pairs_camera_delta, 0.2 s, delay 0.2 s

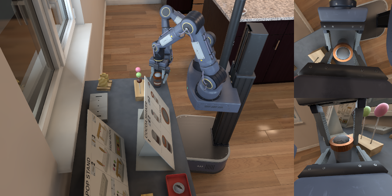R 71 -123 1586, -33 76 -56, -94 -23 24, 84. L 72 -153 1558, 0 72 69, 91 28 -29, 61. Base. Camera 1058, 0 -72 -69

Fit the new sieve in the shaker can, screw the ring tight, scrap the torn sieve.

R: position x=+3 y=-7 z=+5 rotation rx=+0.0 ry=-0.7 rz=-0.7 | L: position x=-1 y=-6 z=-5 rotation rx=+0.0 ry=-0.3 rz=-0.4 grip=-10 | base forward=+0 left=+0 turn_left=+0.0
